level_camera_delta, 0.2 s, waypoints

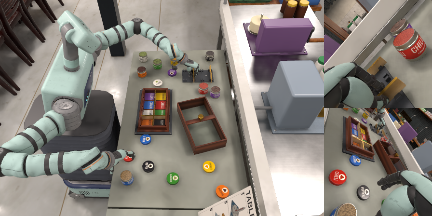R -206 920 487, 0 100 0, 73 0 68, 81, tips 13 -10 103, 20 89 104, 6 90 105. L 131 1040 1108, 12 99 -1, -99 12 4, 0, tips 13 -32 104, 21 -43 106, 4 -44 104. Base. Camera 1873, -4 77 64, 100 5 0

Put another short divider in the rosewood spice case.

R500500500t500500500i500500500m500500500 L495480496500503500500t505467481i494519490m500514491 B500500500
